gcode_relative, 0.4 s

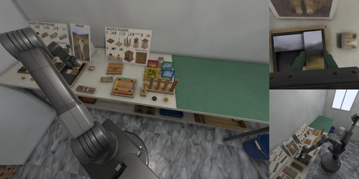R 739 -259 58, 19 -32 -93, -86 -50 0, 48. Camera -120 -57 647, 38 -45 -80, -77 -64 0

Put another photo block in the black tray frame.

G91 G1 X0.0 Y1.0 Z-9.8 A0.0 B0.0 C0.0 S39.9
